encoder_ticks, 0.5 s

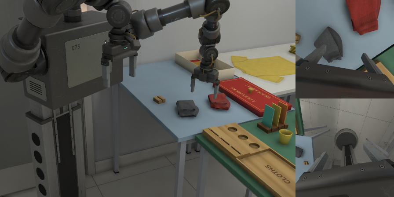R joints 133 8 -85 126 -69 40 -143, 314 -36 380, 0 0 -100, 0 -100 0, 110. L joints 120 28 124 118 35 4 46, 279 590 104, -2 1 -100, 99 10 -2, 110. Torso joints 746. Base. Camera 1056 -813 822, -56 70 -43, 77 64 3
3561,2144,1077,3484,1258,2499,421,110,3410,2369,3462,3389,2442,2099,2575,110,746,0,0,2048

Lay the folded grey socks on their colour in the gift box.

3558,2144,1075,3485,1258,2496,421,110,3449,2430,3428,3541,2435,1975,2840,110,747,0,0,2048
